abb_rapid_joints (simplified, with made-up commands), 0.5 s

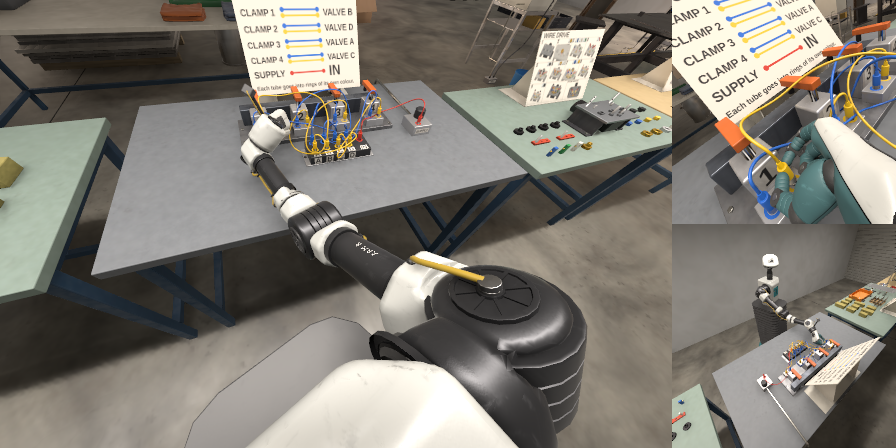R joints 57 1 43 -43 -41 116, 808 -305 65, 82 16 -54, 21 -98 2, 2, tips 18 34 106, 19 57 108, 7 45 62, -11 43 55, -23 42 51. Torso joints 266. Base. Camera 103 -49 504, 43 -38 -82, -59 -80 6
MoveAbsJ [57.4,0.9,43.1,-42.7,-41.1,116.4], v10, fine, tool0;
g_MoveTo 2.0;
Set_thumb [17.6,34.2,106.3];
Set_index [18.6,57.4,108.3];
Set_middle [6.8,45.1,62.1];
Set_ring [-10.7,43.3,55.4];
Set_little [-22.6,42.3,50.8];
Set_torso [266.4];
Set_base [0.0,0.0,0.0];

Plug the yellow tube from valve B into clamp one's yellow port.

MoveAbsJ [56.2,1.1,42.1,-43.9,-39.5,118.4], v40, fine, tool0;
g_MoveTo 0.0;
Set_thumb [19.6,51.2,96.7];
Set_index [21.8,40.9,97.7];
Set_middle [6.8,45.1,62.0];
Set_ring [-10.8,43.5,55.0];
Set_little [-22.1,42.2,51.1];
Set_base [-0.1,0.0,0.0];
